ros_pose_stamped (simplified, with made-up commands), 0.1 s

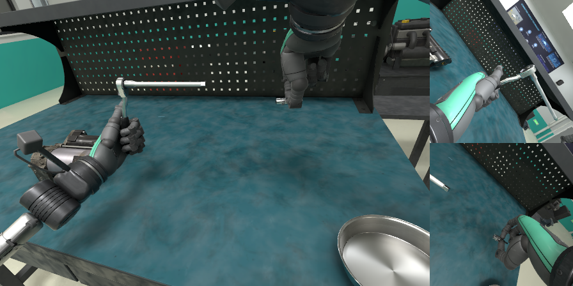R 607 33 1002, -1 -1 -100, 99 12 -1, 0, tips 17 36 105, 19 56 107, 7 45 63, -10 43 56, -22 42 51. L 594 304 964, 66 -75 12, -74 -67 -7, 0, tips 54 -100 78, 22 -40 58, 6 -39 51, -12 -38 47, -29 -43 54. Head 19 13. Camera 235 31 1157, 80 32 -51, 31 -95 -10
right_pose: {position: {x: 0.6071, y: 0.0330, z: 1.0024}, orientation: {x: 0.665, y: 0.747, z: -0.006, w: 0.001}}
right_gripper: {position: 0.0000}
right_thumb: {thumb_x: 0.0173, thumb_y: 0.0363, thumb_z: 0.1050}
right_index: {index_x: 0.0193, index_y: 0.0561, index_z: 0.1075}
right_middle: {middle_x: 0.0067, middle_y: 0.0447, middle_z: 0.0627}
right_ring: {ring_x: -0.0104, ring_y: 0.0431, ring_z: 0.0556}
right_little: {little_x: -0.0221, little_y: 0.0419, little_z: 0.0506}
left_pose: {position: {x: 0.5936, y: 0.3037, z: 0.9642}, orientation: {x: 0.595, y: -0.295, z: 0.692, w: 0.283}}
left_gripper: {position: 0.0000}
left_thumb: {thumb_x: 0.0543, thumb_y: -0.1002, thumb_z: 0.0780}
left_index: {index_x: 0.0225, index_y: -0.0401, index_z: 0.0585}
left_middle: {middle_x: 0.0061, middle_y: -0.0392, middle_z: 0.0512}
left_ring: {ring_x: -0.0119, ring_y: -0.0382, ring_z: 0.0470}
left_little: {little_x: -0.0291, little_y: -0.0430, little_z: 0.0540}
head: {pan: 0.332, tilt: 0.231}

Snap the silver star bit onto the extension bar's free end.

right_pose: {position: {x: 0.6044, y: 0.0363, z: 1.0338}, orientation: {x: 0.644, y: 0.765, z: -0.005, w: 0.002}}
right_gripper: {position: 0.0003}
right_thumb: {thumb_x: 0.0197, thumb_y: 0.0529, thumb_z: 0.0954}
right_index: {index_x: 0.0219, index_y: 0.0392, index_z: 0.0962}
right_ring: {ring_x: -0.0107, ring_y: 0.0434, ring_z: 0.0554}
right_little: {little_x: -0.0217, little_y: 0.0419, little_z: 0.0505}
left_pose: {position: {x: 0.5945, y: 0.2907, z: 0.9639}, orientation: {x: 0.590, y: -0.295, z: 0.696, w: 0.283}}
left_index: {index_x: 0.0225, index_y: -0.0425, index_z: 0.0567}
left_middle: {middle_x: 0.0055, middle_y: -0.0429, middle_z: 0.0526}
left_ring: {ring_x: -0.0126, ring_y: -0.0395, ring_z: 0.0459}
left_little: {little_x: -0.0292, little_y: -0.0436, little_z: 0.0531}
head: {pan: 0.332, tilt: 0.233}
